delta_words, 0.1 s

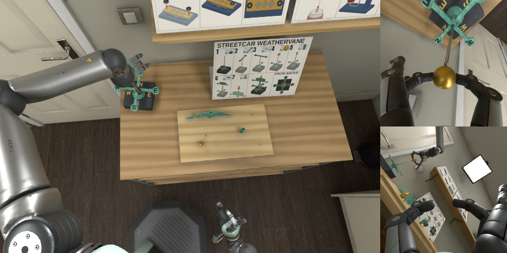R 131 1011 -44, -29 -62 73, 44 -76 -48, 32, tips 0 -26 129, 23 102 129, 0 24 131, -23 103 129. L -263 840 496, -20 81 56, -87 13 -48, 33, tips 0 28 129, 23 -82 144, 0 -23 131, -23 -78 145. Base. Camera 1960, -1 96 29, 100 1 0

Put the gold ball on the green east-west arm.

R right 0 open 1t500500500i500500500m500500500r500500500 L down 5 close 15t500491497i500500500m500515494r500500500 B500500500
